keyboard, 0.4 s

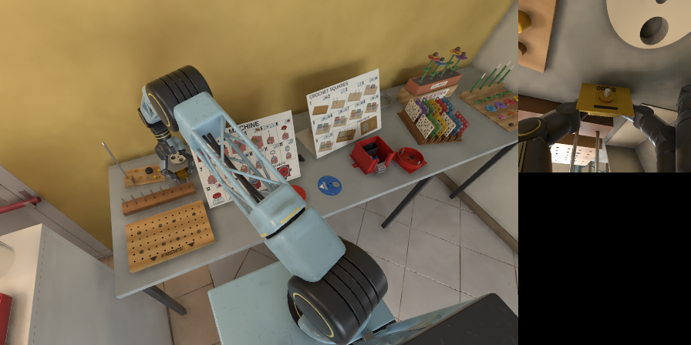R -335 885 666, 25 91 -33, 79 0 61, 35, tips 0 -31 175, 30 104 173, 0 27 177, -30 108 170. Base. Camera 919, 0 80 60, 100 0 0

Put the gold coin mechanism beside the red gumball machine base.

> a2 r56 w5 x15 thumb 0 -2 1 middle 0 1 1 ring 0 -7 4
